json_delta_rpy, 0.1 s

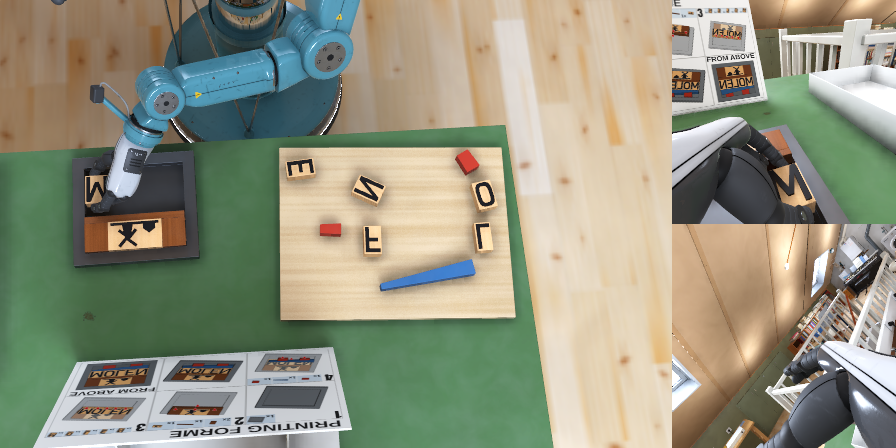R 550 -9 529, 64 77 1, 77 -64 1, 96, tips 15 -12 123, 21 106 124, 4 106 125. L 592 20 27, 32 -52 -79, -86 -51 -1, 30, tips 15 -15 124, 15 -74 125, 6 -44 63. Base. Camera 906 518 1492, -29 -7 -96, -42 91 6

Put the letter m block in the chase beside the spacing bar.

{"left": {"position": {"x": 0.3, "y": 0.0, "z": -1.2}, "grip": 0.15}}
